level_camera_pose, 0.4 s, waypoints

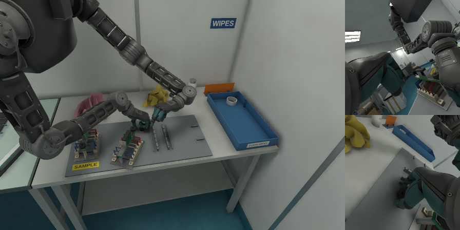R -126 743 795, -2 100 0, 99 2 16, 25, tips 15 19 124, 15 75 125, 6 44 74, -10 40 66. L -56 612 684, -49 71 -50, 49 70 51, 0, tips 21 -44 80, 17 -47 124, 6 -44 74, -10 -40 66. Base. Camera 1568, 3 63 77, 100 -5 0
R469686449498600500599502516025t500500500i500500500m500500500r500500500 L486653421451571450549570551000t500500500i500500500m500500500r500500500 B500500500

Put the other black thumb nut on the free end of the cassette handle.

Ri499501500m500500501 Lm501500501
